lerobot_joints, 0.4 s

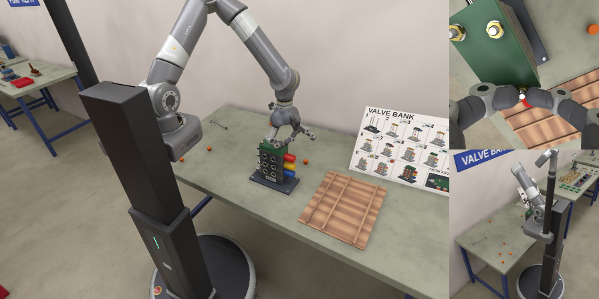R joints 7 43 -52 123 41 48 -72, 343 -342 208, 0 0 -100, 81 -59 0, 6, tips 0 -17 158, 30 119 162, 0 12 160, -30 118 163. Torso joints 938. Base. Camera -505 -676 860, 65 49 -59, 53 -84 -12
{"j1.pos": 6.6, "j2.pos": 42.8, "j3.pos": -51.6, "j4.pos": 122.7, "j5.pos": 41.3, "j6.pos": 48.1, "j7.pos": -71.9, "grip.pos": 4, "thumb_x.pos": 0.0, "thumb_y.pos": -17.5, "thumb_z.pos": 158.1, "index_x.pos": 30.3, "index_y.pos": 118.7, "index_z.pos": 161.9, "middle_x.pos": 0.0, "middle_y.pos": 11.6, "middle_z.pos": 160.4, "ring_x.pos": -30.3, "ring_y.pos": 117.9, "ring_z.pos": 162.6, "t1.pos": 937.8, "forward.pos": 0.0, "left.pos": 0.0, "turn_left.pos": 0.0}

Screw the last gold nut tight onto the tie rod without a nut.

{"j1.pos": -0.3, "j2.pos": 50.1, "j3.pos": -61.0, "j4.pos": 122.7, "j5.pos": 47.7, "j6.pos": 56.7, "j7.pos": -37.6, "grip.pos": 0, "thumb_x.pos": 0.0, "thumb_y.pos": -11.5, "thumb_z.pos": 155.1, "index_x.pos": 30.3, "index_y.pos": 112.2, "index_z.pos": 166.2, "middle_x.pos": 0.0, "middle_y.pos": -0.5, "middle_z.pos": 154.5, "ring_x.pos": -30.3, "ring_y.pos": 112.5, "ring_z.pos": 166.5, "t1.pos": 937.7, "forward.pos": 0.1, "left.pos": 0.0, "turn_left.pos": 0.0}
